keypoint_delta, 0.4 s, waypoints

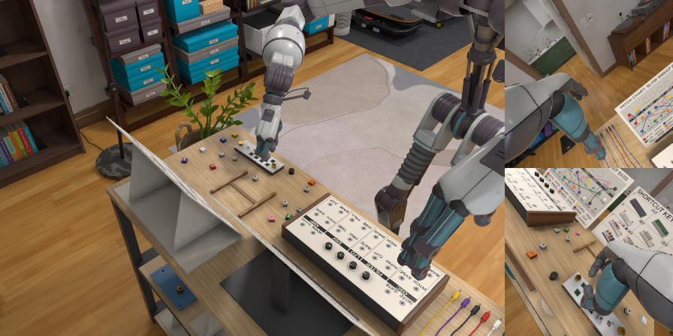R 45 878 1069, -1 100 1, -41 0 -91, 10, tips 25 36 135, 27 78 136, 9 54 93. L 264 451 369, 0 100 0, 86 0 52, 119, tips 22 14 152, 30 -130 154, 6 -130 154. Base. Camera 936, -1 66 75, 100 1 0

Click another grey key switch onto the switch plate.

R539498453484501496520501501t499502499i500500500m500500500 L498502500501499501501499501 B500500500
